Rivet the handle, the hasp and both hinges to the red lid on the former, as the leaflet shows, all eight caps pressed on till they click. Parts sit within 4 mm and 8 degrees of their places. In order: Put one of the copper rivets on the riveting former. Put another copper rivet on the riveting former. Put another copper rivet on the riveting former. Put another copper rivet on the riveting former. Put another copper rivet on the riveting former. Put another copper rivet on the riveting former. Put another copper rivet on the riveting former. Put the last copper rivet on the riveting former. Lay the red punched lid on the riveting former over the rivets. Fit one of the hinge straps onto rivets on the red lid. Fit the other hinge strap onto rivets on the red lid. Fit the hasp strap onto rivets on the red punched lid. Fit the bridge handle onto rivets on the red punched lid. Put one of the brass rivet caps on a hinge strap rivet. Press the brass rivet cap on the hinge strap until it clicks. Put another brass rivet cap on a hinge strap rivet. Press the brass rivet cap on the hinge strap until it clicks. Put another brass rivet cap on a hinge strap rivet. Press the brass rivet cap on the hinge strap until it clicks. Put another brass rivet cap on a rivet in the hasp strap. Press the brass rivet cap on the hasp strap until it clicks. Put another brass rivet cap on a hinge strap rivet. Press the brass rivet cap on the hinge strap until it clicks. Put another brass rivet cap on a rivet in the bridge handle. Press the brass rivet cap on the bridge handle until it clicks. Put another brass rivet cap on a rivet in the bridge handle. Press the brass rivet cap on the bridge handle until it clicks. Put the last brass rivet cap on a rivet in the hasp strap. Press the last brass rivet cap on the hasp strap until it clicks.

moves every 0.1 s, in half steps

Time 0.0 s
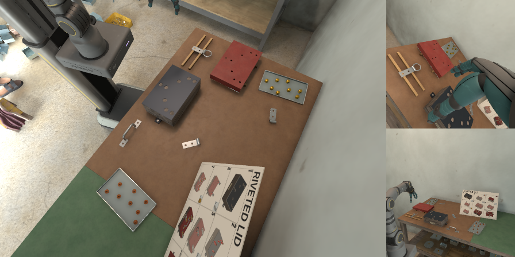C569 R470607404500600500596500471081t513490603i518589604m503590605e368568424

R501500498
Rm500499500
Ri498500500m500484499
Ri496500500m500463488
Ri496500500m501453468
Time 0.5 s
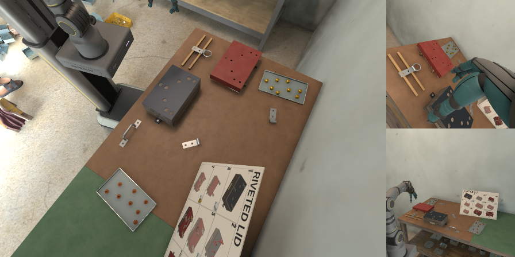C569 R470607404500600500596500471073t513490603i515589604m503561599e368568424

Ri497500500m502465463
Rm501485474
hold
Rm500499495
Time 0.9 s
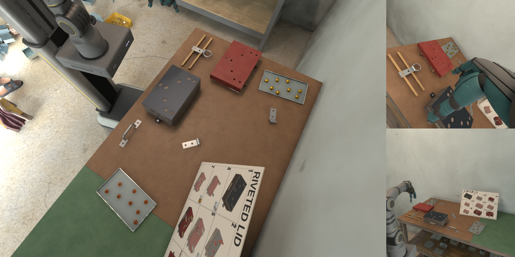C569 R470607404500600500596500471061t513490603i513589604m505537566e368568424

Rm500500496
B503497497
B511491490
B523482479
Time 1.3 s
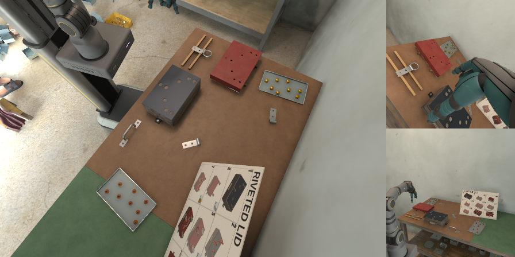C569 R471607400500600500595500469061t513489603i513589604m505537563e369568423

B534472469
B542464462
B548460457
B550458455
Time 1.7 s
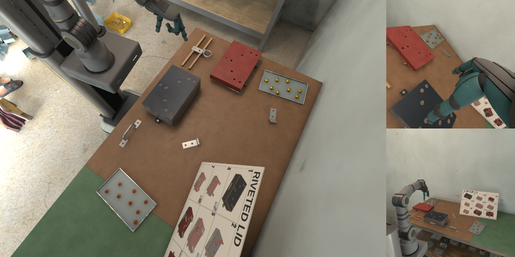C569 R479607368500600500591500459061t513489603i513589604m505537563e379568404

B548459455
B544462459
B537469466
B528478475
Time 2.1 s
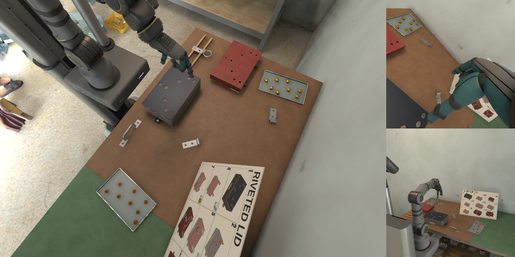C569 R484607336500600500586500450061t513489603i513589604m505537563e389568382

B516487485
hold
hold
hold
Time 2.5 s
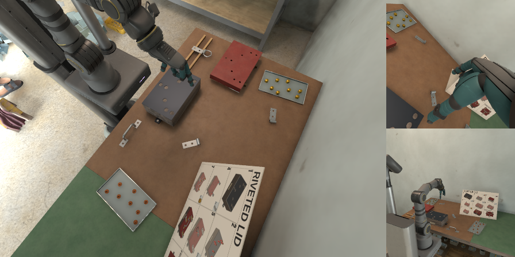C569 R484607332500600500585500448061t513489603i513589604m505537563e390568377

hold
hold
hold
hold
R498482495
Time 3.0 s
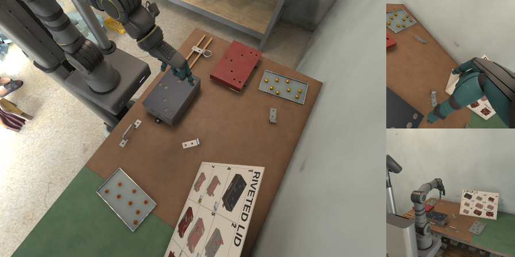C569 R484607332500600500585500448061t513489603i513589604m505537563e390568377

R494468487t500503501i500498501
R483480467501502496500t500505502i500495502m500500499
R470506450502506494500t500515503i500485503m500500497
R461536431503508493500t500503501i500497501m501500500
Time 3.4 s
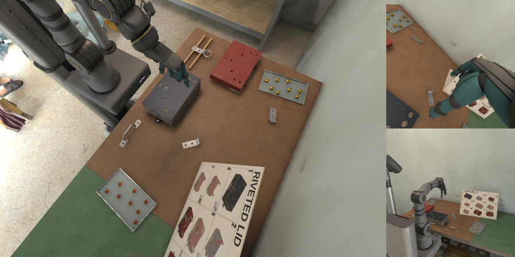C569 R482605327502600500585499447047t513498606i513579607m505537561e390568377

R454556422505508493500t500508501i500495501m501500500
R451564416503508493500t500518500i500484501m500500499
R448568413503508493500t500499498i500499497m500500501
R448570413503510493500t500496494i500504495
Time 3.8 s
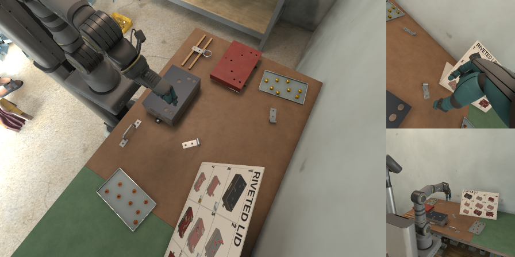C569 R476613317505600502583497444032t513508606i513570607m505537561e389568377

R448570415504510491500t500494493i500507493
R448570413504510491500t500500493i500500493
R448570413504508491500t500503493i500497494
R448570413503508493500t500504493i500496494
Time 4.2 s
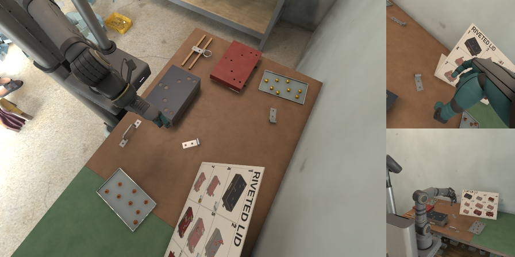C569 R468625303510599504580494440038t513505596i513574597m506537563e390568374

R450570414503508493500t500507499i500493500m500500499
R450570414503510493500t500515498i501485497m500500497
R448570413503510493500t500503496i500497495m499500500
R448570415503510493500m500500501
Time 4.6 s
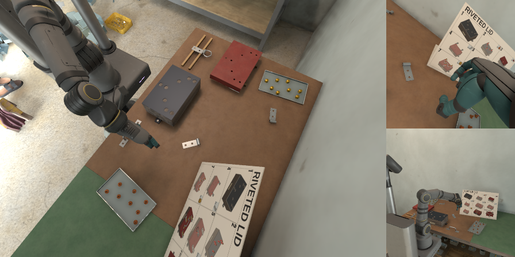C569 R461635290514599506577493436024t513514592i513564592m505537561e396568368

R448570415503510493500t500498497i500502498
R448570413503510493500t500503499
R448570413503508493500t500506499i501493499m500500499
R450570414504508491500t500501500i500498500m499500500
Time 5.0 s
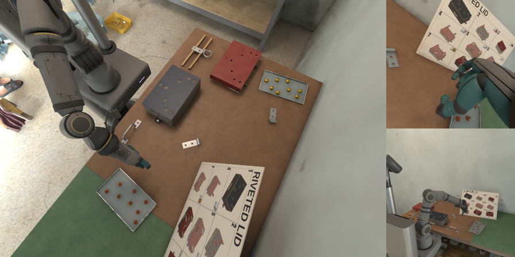C569 R453645277518598507573492433021t513516590i514562591m505537562e403570359

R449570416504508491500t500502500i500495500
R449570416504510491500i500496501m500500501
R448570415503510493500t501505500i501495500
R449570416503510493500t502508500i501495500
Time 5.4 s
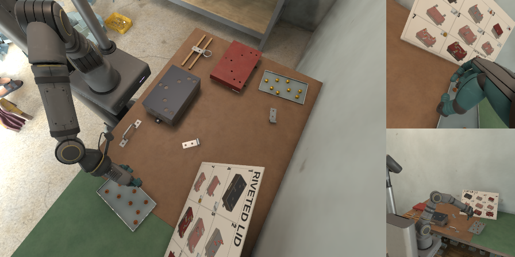C569 R447655266522597509570490430017t513517590i514558592m505537563e408576347

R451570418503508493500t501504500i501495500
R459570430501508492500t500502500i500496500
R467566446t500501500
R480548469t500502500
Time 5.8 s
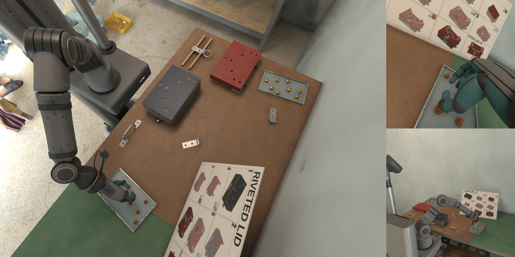C569 R440666254527596509567489427010t514523590i515553592m505537563e410584335

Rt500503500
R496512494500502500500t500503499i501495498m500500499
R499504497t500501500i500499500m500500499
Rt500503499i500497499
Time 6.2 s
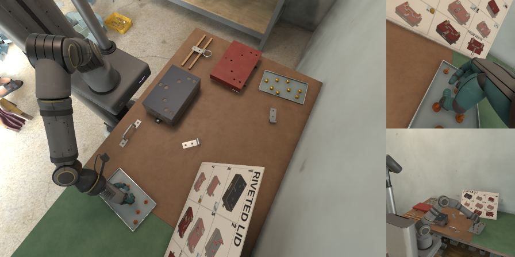C569 R439668253527596509566488426006t514525590i515551591m505537562e409586333

Rt500501501i499502501m500500501
R499496502500502500500i500502501m500500501
R487486510500510500500
R476478518500520500500
R467488524500528500500
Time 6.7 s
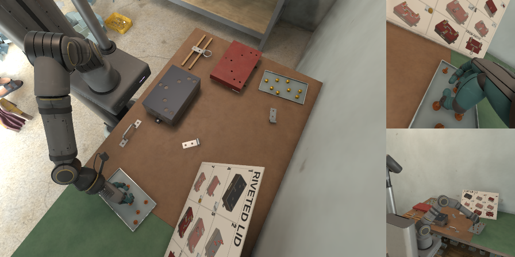C569 R438667254527596508564488424006t514526591i515553592m505537563e409584334

R466508525500530500500
R475518520
hold
hold
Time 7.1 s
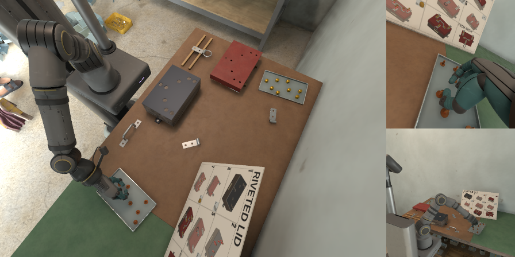C569 R434668257528596505554488417006t514526591i515553592m505537563e407581338

R497502501500502500500
hold
hold
R501508503
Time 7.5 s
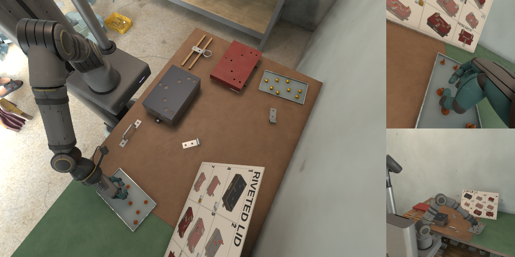C569 R434669257528596504553488416006t514526591i515553592m505537563e407581338

R503516503
R507524505
R507524505t500503500i500497500
R505520504t500505500i500495500
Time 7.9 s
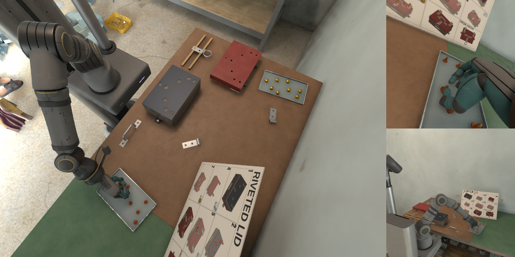C569 R434671258528596504553488416005t514527591i515552592m505537563e408582337

R503514503i500495500
Rt500504500i500495500
Ri501495500
Rt500498499i500499499
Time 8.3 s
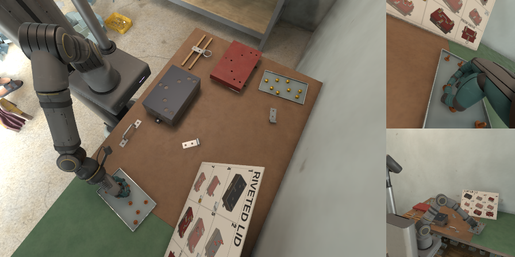C569 R434673258528596504553488416000t514531591i515547593m505537563e408582337

Rt501500498i501497498m500500499
Rt501502498m500500497
hold
Rt500503499m500500497
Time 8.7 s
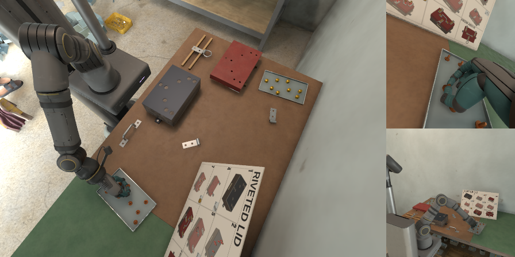C569 R434673258528596504553488416000t515531590i516546591m505537560e408582337

Ri500498499m500500497
R503496499
R503476503m500500498
R510456513500496500500m500500498
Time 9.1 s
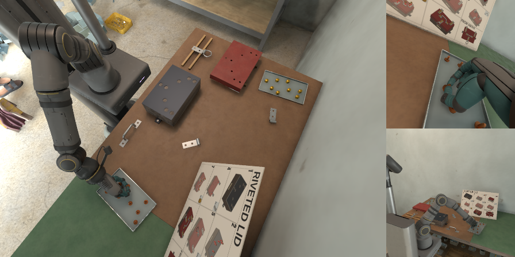C569 R435672258528596504553488416000t515531590i516546591m505537557e408582337

R525446540500478500500
R546448570500456500500
R561456597500438500500
R572462612500430500500
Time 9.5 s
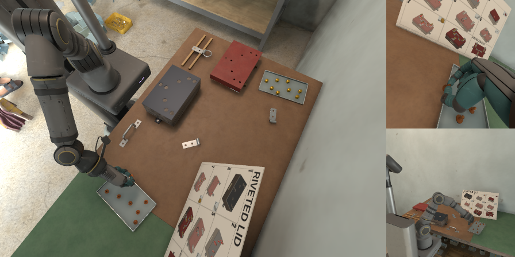C569 R439665266527596508565488425000t515531590i516546591m505537556e406578343

R577466621502426501500
R578468623502424501500
R580468624502424501500
R580468624502424501500
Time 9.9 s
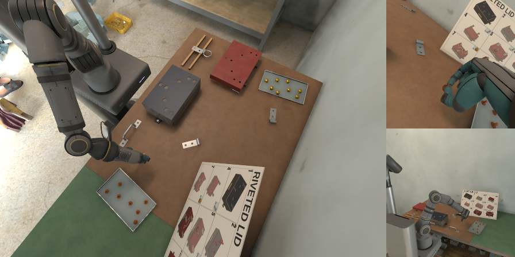C569 R452659287521596518590488459000t515531590i516546591m505537556e406575349

R580466624500424500500
R580468624500424500500
R578468623502424501500
R580468624502424501500
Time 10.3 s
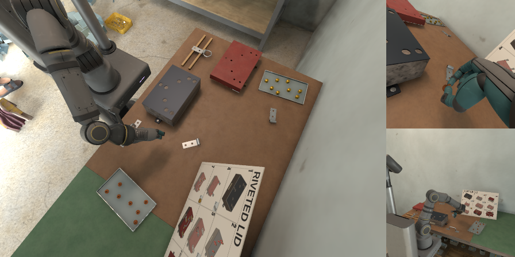C569 R463655305512596525599488496000t515531590i516546591m505537556e406573353

R578468623502424501500
R574472617502428501500
R560492594503442499500
R543512566503460499500
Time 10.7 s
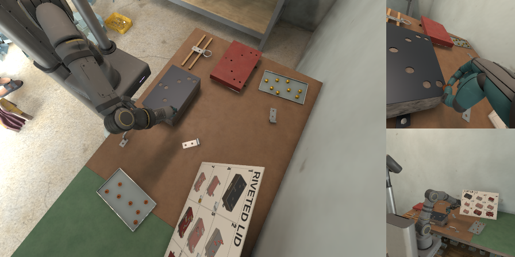C569 R473651322502596528594489531000t515531590i516546591m505537556e409573355

R524522537501478498500
R512520518
R504512506500496500500
R502506501
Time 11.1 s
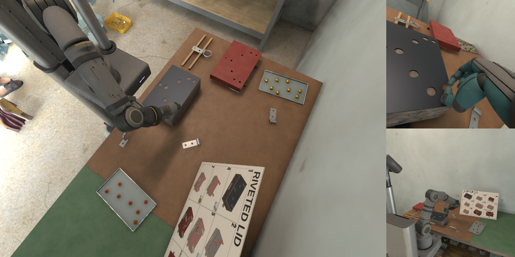C569 R475654326501596528592488537000t515531590i516546591m505537556e411574354

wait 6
R499498497
hold
hold
hold
hold
R501502498
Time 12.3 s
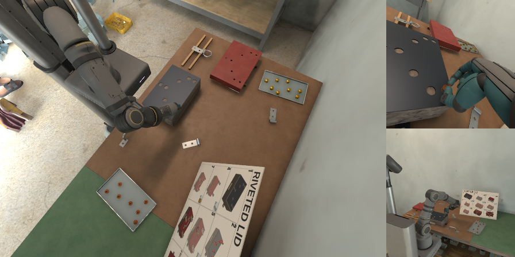C569 R475654326501596528592488537000t515531590i516546591m505537556e412574354

R503504497
R503506497
R501506498
R500508500
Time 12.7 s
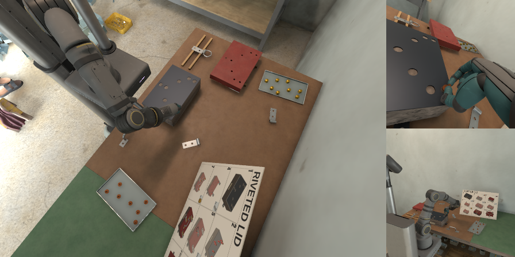C569 R475655325501596528592488537000t515531590i516546591m505537556e412574354

R500508500
Rt500501500i500499500
R501506498t500499500i500501500
Rt500498500
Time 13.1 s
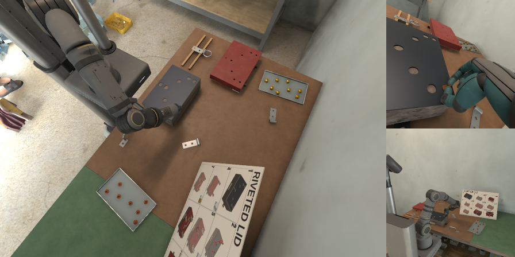C569 R475656325501596528592488537000t514530590i516547592m505537556e412574353

Rt500498500i500502500
Rt500497500i500503500
Rt500496500i499505500
Rt500498500m500500503
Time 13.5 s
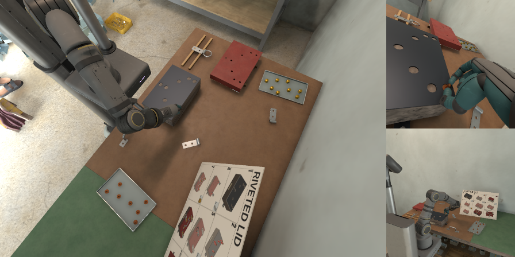C569 R475656325501596528592488537004t514527590i515551592m505537556e412575353

Rt500499500m500500505
R498496499
R496476494i500501500m500500502
R487456484498502499500m500500501
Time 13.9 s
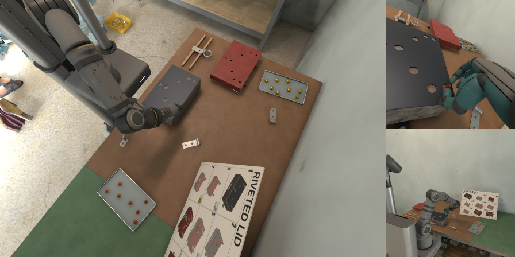C569 R475655325501596528592488537006t514526590i515553592m505536560e412574353

R466450455496510499500m500500502
R441456425493518497500
R422468398490524498500
R410476385488528497500
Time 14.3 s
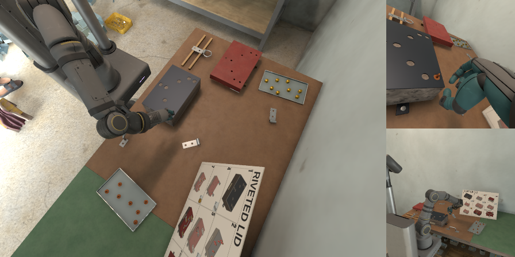C569 R467649314504597525595488529006t514526590i515553592m505536562e409573354

R406486379488528497500
R405496376488528497500
R405508376488528497500e496516460
R405520376488528497500e501522453
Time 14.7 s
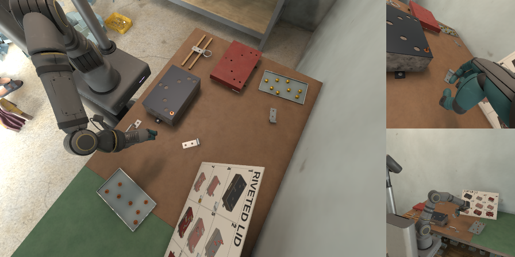C569 R454648296509598518598488516006t514526590i515553592m505536562e406574350

R406534379487528499500
R409544382487528499500
R410554385487528499500
R413562388487528499500
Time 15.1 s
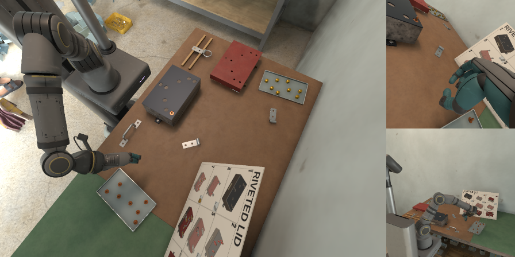C569 R441654278512599511599488503006t514526590i515553592m505536562e407579341

R414566391489526500500
R420566398488524502500
R434564416491520501500
R453560439491514501500
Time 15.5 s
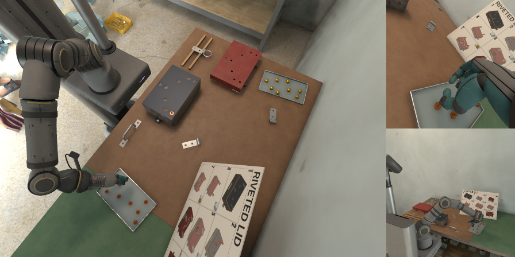C569 R429664263513599504599488491006t514526590i515553592m505536562e405586331

R473544466
hold
hold
R499502497500502500500
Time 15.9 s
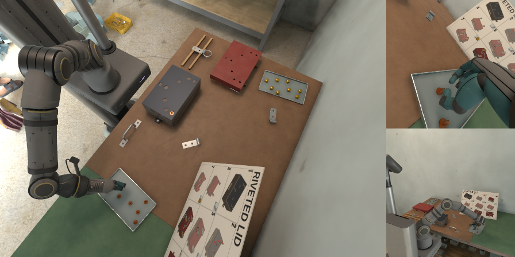C569 R427669259513599502599488489006t514526590i515553592m505536562e404590327

hold
hold
hold
R502508501
R503518503
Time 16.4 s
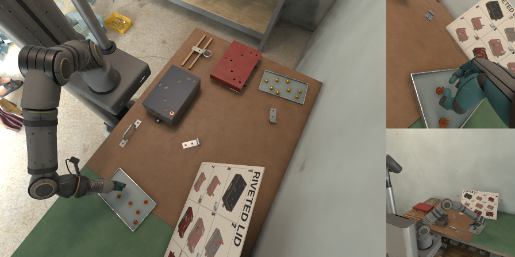C569 R427669259513599502599488489006t514526590i515553592m505536562e404590327

R503524503
R501526503t500502500i500497500
Rt500504500i500495500
R500512500
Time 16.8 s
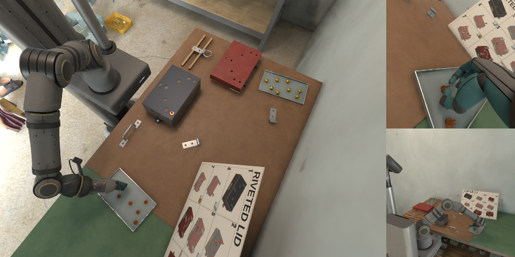C569 R427672260513599502599488489003t514528590i515551592m505536562e404591326

Rt500503500i501495500
Rt500502500i501495500
Rt500503500i501495499
Rt500499500i500499499
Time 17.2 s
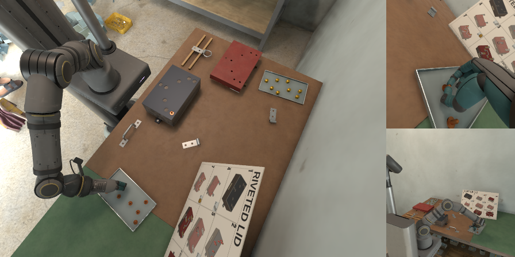C569 R427673260513599502599488489000t514530591i516546592m505536562e404591326

Rt500501499i500498498m500500499
Rt501502498m500500497
R502500501t501503499i501497499
Rm500500497
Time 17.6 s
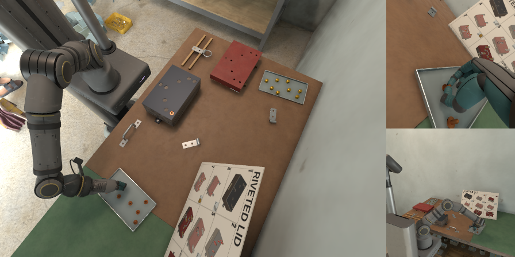C569 R427673260513599502599488489000t515530590i516546591m505537560e404591326

R502496501i500497499m500500497
R505476504t500503499
R509454514499496502500m500500498
R527438541499482502500
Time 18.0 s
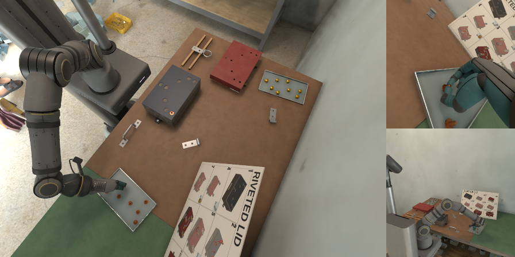C569 R427671260513599502599488489000t515531590i516545592m506537557e404590327

R547436572500468500500
R564440598500456500500
R573442615500450500500
R579446621500446500500
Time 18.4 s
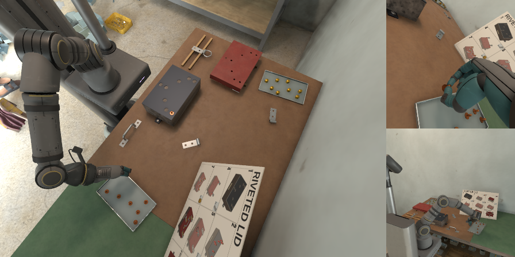C569 R435661272512599504599488507000t514531590i516545592m506537556e405583335

R580450624502444501500
R581456627502442501500
R583460627502442501500
R584466630502442501500
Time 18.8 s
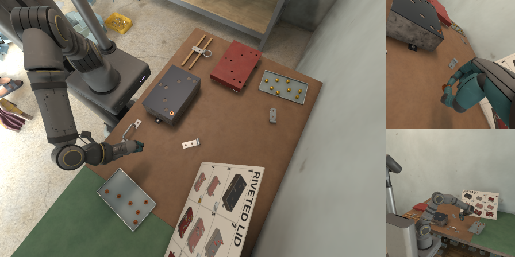C569 R445655288510599506594488531000t514531590i516545592m506537556e406577345

R584472630503442499500
R584478630503442499500
R584484630503442499500
R582488629500444500500
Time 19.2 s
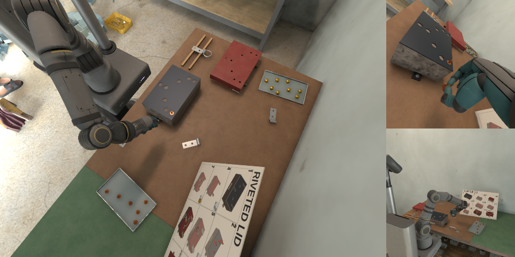C569 R457651308508599509581488557000t514531590i516545592m506537556e407574352

R578492623500446500500
R563508598500456500500
R546524570500470500500
R526530538502482501500
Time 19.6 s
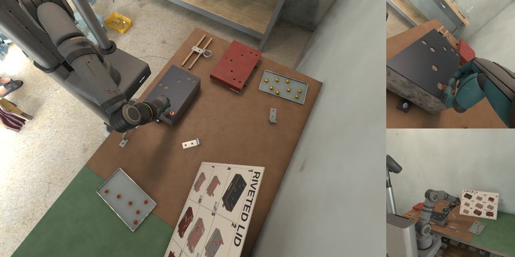C569 R468650326505599511563488577000t514531590i516545592m506537556e410573355

R512524518
R504514506
hold
R500502500
